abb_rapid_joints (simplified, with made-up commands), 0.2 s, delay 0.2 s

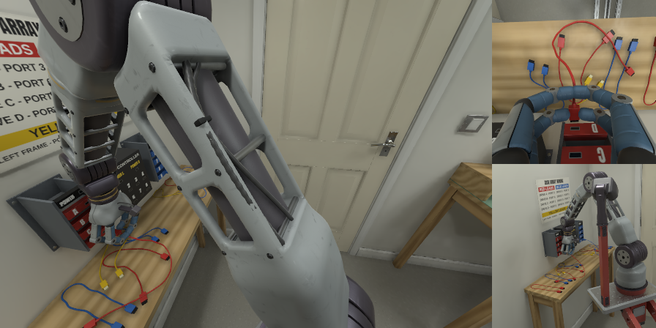R joints -20 27 109 3 40 -111, 777 193 964, 6 5 -100, -64 77 0, 0, tips 18 -5 130, 18 4 130, -18 14 131, -18 -14 130. Torso joints 419. Base. Camera 277 132 1414, 65 -56 -51, -65 -76 0
MoveAbsJ [-20.4,26.9,109.4,2.5,39.5,-111.1], v10, fine, tool0;
g_MoveTo 0.0;
Set_thumb [17.9,-4.8,130.0];
Set_index [18.4,4.0,130.2];
Set_middle [-18.4,13.7,130.7];
Set_ring [-18.4,-14.0,130.4];
Set_torso [418.9];
Set_base [0.0,0.0,0.0];

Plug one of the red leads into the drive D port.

MoveAbsJ [-20.5,27.1,109.1,2.5,39.4,-110.9], v10, fine, tool0;
g_MoveTo 0.3;
Set_thumb [18.5,18.7,106.8];
Set_index [18.4,-30.3,91.5];
Set_middle [-18.4,-23.3,94.7];
Set_ring [-18.4,22.7,95.0];
Set_base [0.0,0.1,0.0];
